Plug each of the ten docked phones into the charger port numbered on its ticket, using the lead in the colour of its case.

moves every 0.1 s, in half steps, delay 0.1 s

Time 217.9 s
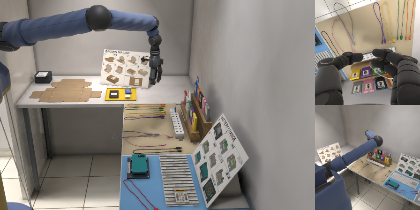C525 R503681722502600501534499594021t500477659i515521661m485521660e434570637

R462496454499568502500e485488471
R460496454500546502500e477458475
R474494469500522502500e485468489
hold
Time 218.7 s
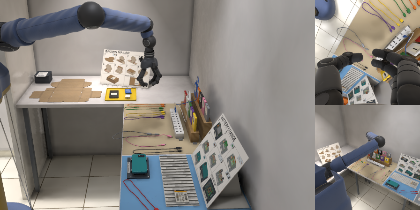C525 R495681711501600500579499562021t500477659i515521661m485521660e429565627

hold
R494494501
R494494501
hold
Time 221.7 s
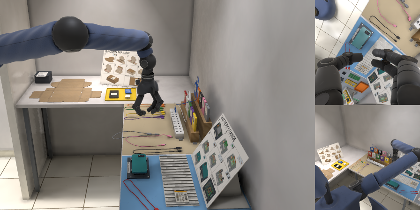C525 R496680610501600500579500562021t500477659i515521661m485521660e429565526

B434500500
B435500500
B437500500
B439500499
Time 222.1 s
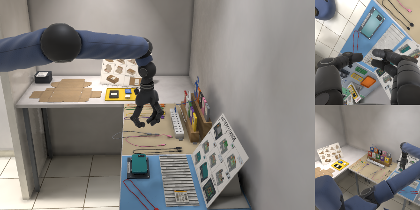C525 R496680580501600500579499562021t500477659i515521661m485521660e429565497

B441500499
B445500500
B449500500
B452500499
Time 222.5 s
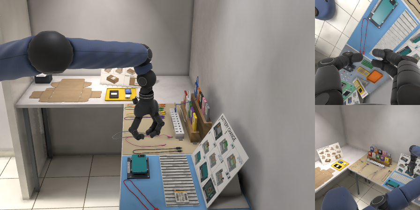C525 R496680554501600500579499562021t500477659i515521661m485521660e429565471

B455500500
B460500500
B464500500
B469500500
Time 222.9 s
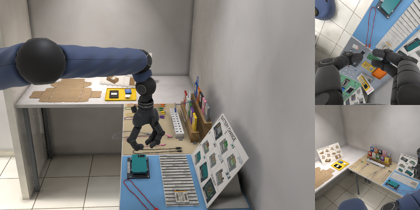C525 R496680534501600500579499562021t500477659i515521661m485521660e429565451

B474500500
B479500499
B485500500
B490500500
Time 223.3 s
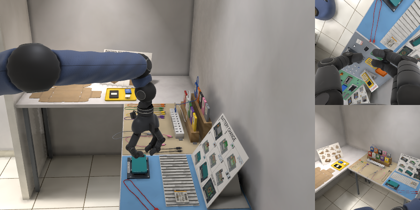C525 R496680523501600500579499561021t500477659i515521661m485521660e429565439

hold
hold
hold
R501522506e509490527
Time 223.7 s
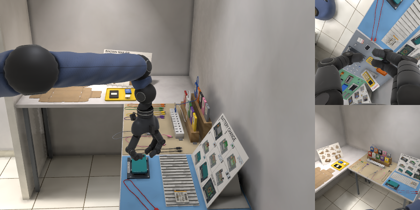C525 R496680519501600500579499561021t500477659i515521661m485521660e429565436

R506550507e515494537
R510576508
R515594511
R515602513
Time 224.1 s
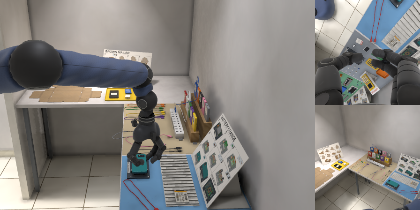C525 R498690521500600500579500561021t500477659i515521661m485521660e432565442

R513606513
R513606513
R513604513
R513602511
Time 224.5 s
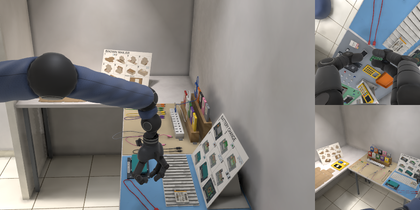C525 R501711524500600500579501561021t500477659i515521661m485521660e437575450

R515598511
R513582509
R508562506
R503532503
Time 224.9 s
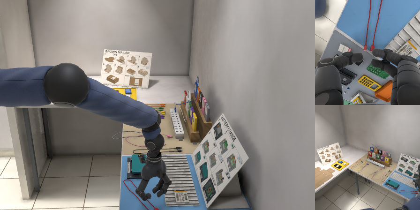C525 R505736527500600500579501561021t500477659i515521661m485521660e442584461

hold
R498496499500500500500
hold
hold
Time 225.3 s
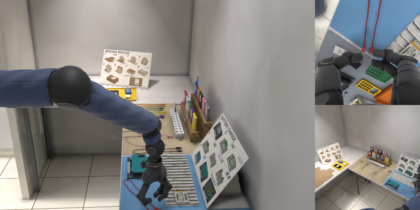C525 R506740527500600500579500561021t500477659i515521661m485521660e443586463

hold
hold
R498498499
hold
R498498499
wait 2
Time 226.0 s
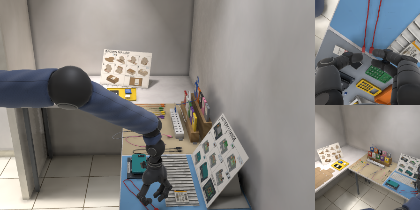C525 R506741527500600500579500561021t500477659i515521661m485521660e443587464

hold
R494510493500502500500t500502499i500499499m500499499
R489536480502508500500t500505498i500497498m500497499
R488552476502510500500t500502500i500499500m500499500
R491552482502508500500t500503499i500497499m500498499
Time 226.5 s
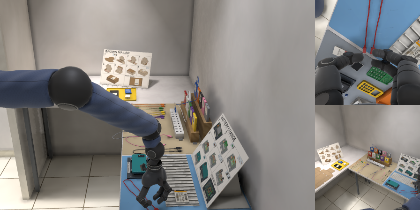C525 R505744525500600500580500559018t500479658i515520660m485520660e443588464

R494542491500506500500t500505498i500496498m500496498
R497528497t500506497i500495498m500495498
R496516499t500498501i500500501m500501501
R497510497t500496503i500503503m500502502
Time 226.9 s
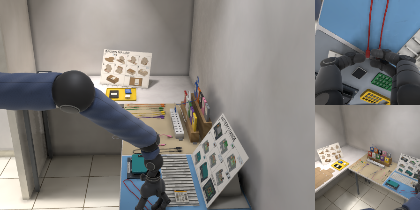C525 R504755523499600500583500556009t500485656i515516658m485516658e444591467

Rt500495503i500505504
R498504499t500495503i500505504m500502502
R500502498t500497502i500505504m500502502
Rt500500501i500506505
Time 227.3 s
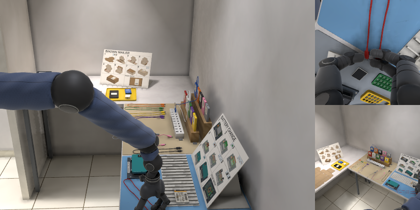C525 R504755523500600501583500556012t500481658i515515657m485517659e444591467

Rt500501500
Ri500507506m500502502
Rm500502502
Rt500503499i500503504m500499501
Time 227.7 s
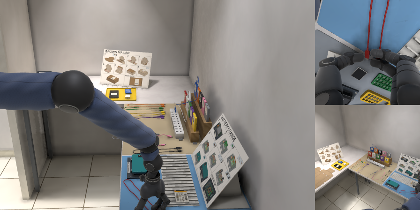C525 R504755523500600501583499556014t500480659i515516658m485518660e444591467

R500502500t500506500i500497502m500495500
R498500500m500494500
R498500499t500504500i500496501m500494499
Rt500501500i500500501m500495500
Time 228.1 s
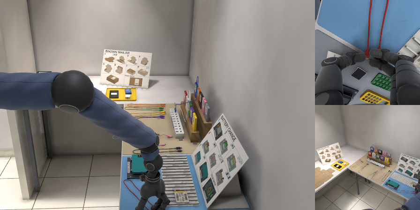C525 R504754523500600501583499556006t500485659i515513659m485514660e444591467

R495498497t500499500i500501501m500495500
Rt500501498i500500501m500499499
R498498499t500504497i500498499m500498498
Rt500507496i500496498m500497497
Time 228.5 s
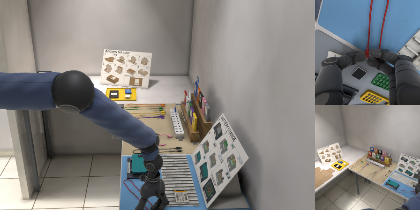C525 R504754523500600501583500556004t500484659i515513659m485510661e444591467

Rt500506497
Rt500507497
Ri500496499m500495498
Rm500495497
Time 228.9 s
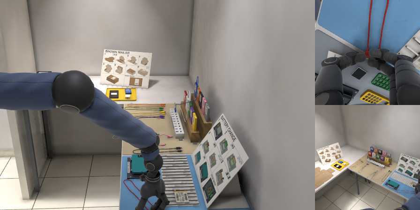C525 R504754523500600500583500556004t500485659i515512659m485511660e444591467

R498496499t500507496i500495498
R498486499i500494498
R498472499m500494496
R498454499
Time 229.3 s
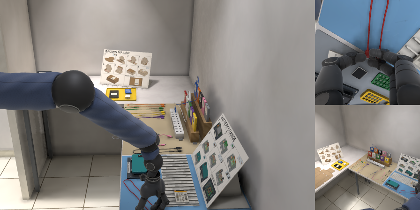C525 R504754523500600500583500556004t500486659i515513659m485511660e444590467

R498440499
R497418497
R498400499500498500500
R498390499500490500500
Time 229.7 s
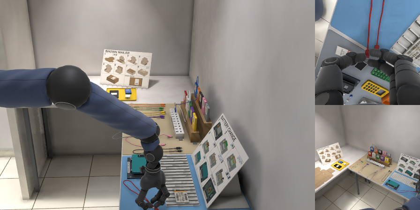C525 R504741523500600500583500556004t500485659i515512660m485511660e442584461

R498388500500476500500
R498396500500454498500e486460485
R498408500499432496500
R498418499499422496500
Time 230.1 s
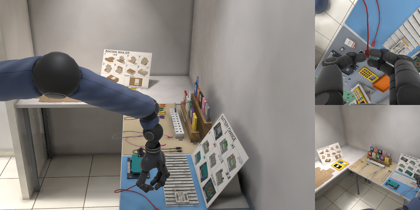C525 R504718523502600501571498571004t500485659i515512660m485511660e438573453

R496424499497420495500
R498428500497420495500
R498432500497420495500
R498434500495420495500
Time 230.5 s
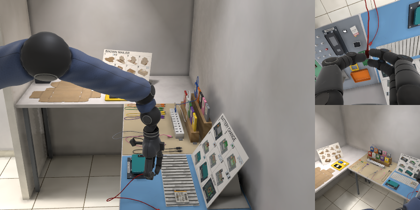C525 R504701523505600501518498598004t500485659i515512660m485511660e433559451

R496436501495422495500
R498438499495422495500e485456514
R496440499495420495500
R496442499493422496500
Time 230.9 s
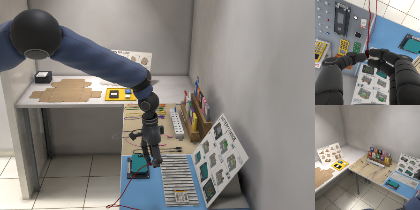C525 R504688523509600501459502591004t500485659i515512660m485511660e428546452

R498440499492422494500i500494496m500495497
R496442501492422494500
R498442500490422494500
R498442500490422494500
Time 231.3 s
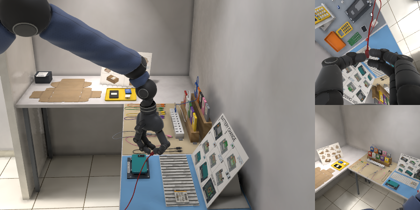C525 R504676523512599502415509552004t500485659i515512660m485510660e421533456

R496442499490420494500
R496442499488422495500
R496440501488422495500
R497440503488422495500
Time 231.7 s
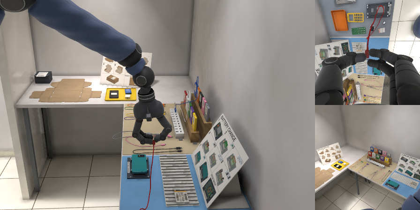C525 R504663523515599502401515494004t500485660i515512659m485510660e413519462

R497438503486422495500
R495438505486422493500
R495436505486422493500
R496434507484422494500
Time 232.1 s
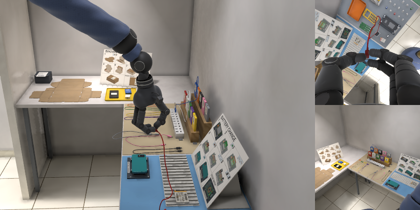C525 R504651524519598501423516438004t500485660i515512659m485510660e404507470

R495432512484424494500
R492430516485424496500e473470531
R493426522484424494500e486488493
R491426531484428494500e498502474
